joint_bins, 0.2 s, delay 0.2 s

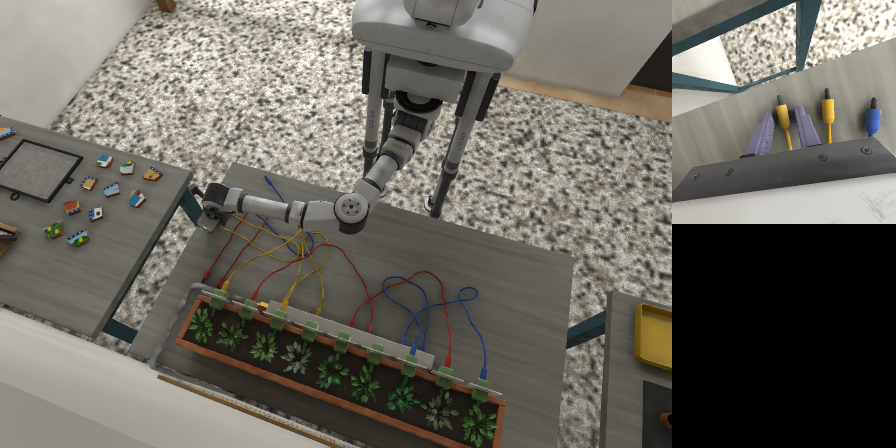R joints 8 87 86 76 90 72 13, 661 -518 15, -2 -37 -93, -99 10 -2, 30. Torso joints 597. Base. Camera 1095 82 1169, -43 -18 -89, -33 94 -3

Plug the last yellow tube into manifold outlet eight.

128 128 128 128 128 128 128 1 128 128 128 128
